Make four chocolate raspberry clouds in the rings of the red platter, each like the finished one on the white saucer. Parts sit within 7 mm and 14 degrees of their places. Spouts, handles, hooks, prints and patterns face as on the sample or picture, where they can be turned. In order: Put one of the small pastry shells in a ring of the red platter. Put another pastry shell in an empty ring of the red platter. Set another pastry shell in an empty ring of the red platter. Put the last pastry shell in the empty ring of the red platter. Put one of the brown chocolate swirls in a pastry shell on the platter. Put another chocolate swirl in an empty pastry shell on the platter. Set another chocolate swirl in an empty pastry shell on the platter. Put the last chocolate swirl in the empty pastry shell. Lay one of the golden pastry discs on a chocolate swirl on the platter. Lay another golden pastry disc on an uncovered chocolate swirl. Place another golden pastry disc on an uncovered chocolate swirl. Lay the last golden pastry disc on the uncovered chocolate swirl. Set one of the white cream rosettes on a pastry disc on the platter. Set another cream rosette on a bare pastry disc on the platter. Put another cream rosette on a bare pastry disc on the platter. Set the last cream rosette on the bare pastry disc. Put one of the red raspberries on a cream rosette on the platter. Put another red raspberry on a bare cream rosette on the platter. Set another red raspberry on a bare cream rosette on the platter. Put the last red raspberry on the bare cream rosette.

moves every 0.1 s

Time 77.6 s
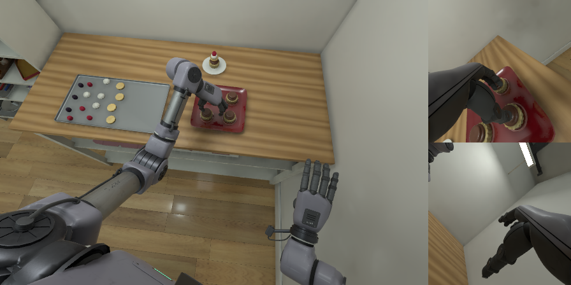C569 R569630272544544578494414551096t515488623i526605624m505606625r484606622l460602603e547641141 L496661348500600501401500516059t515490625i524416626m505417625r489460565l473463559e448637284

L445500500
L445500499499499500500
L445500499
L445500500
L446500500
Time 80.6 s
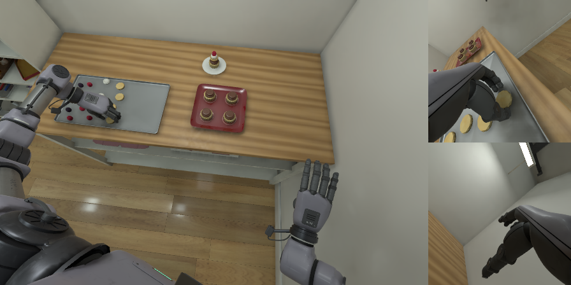C569 R569630272545544578494414551096t515488623i526605624m505606625r484606622l460602603e546641141 L385676348500600500401500514047t515485625i523422626m505424626r489460566l473463559e372602280

Lt500496500i499506500m500506500
L500501500t500496500i499506500m500506500
Lt500496500i499506500m500506500
Lt500500499i499507500m500501500
Lt500499499i500502499m500502499
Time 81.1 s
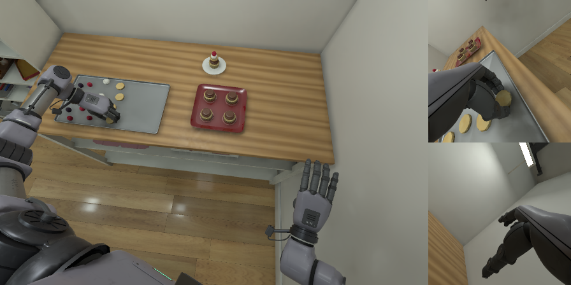C569 R569630272545544578494414551096t515488623i526605624m505606625r484606622l460602603e546641141 L385676348500600500401500514037t515481625i523430626m505430626r489460566l473463559e373603280

Lt500494499i500503499m500503499r500500499l500500499
Lt501492499r500500497l500500498
Li500502500l500500497
L500499500t501494499r500500497
L501492500t500495500r500499498l500499498
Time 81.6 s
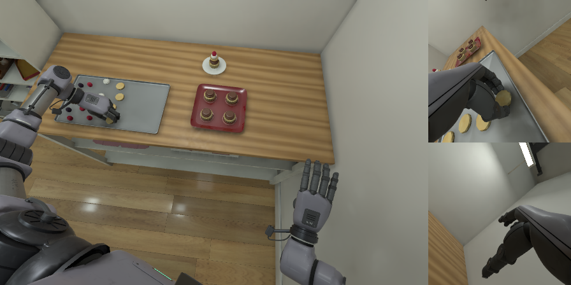C569 R569630272545544578494414551096t515488623i526605624m505606625r484606622l460602603e547641141 L385676348500600500401500514034t515480624i523430626m505431626r489460563l473463557e373603280

L503483500i500503499m500503499r500499498
L510473501500499501500
L520467501500498500500
L535469500
L545477500500498499500
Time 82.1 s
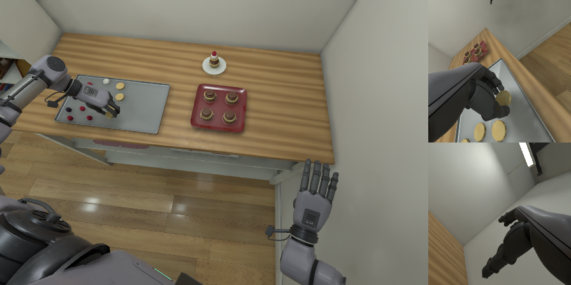C569 R569630272545543578494414551096t515488623i526605624m505606625r484606622l460602603e547641141 L393663348499600500401499512034t515480625i522431625m505431625r488459561l473462556e366589279

L553485500500498499500
L555491500500498499500
L555496501500498499500
L554498501500498500500
L555500501500498500500
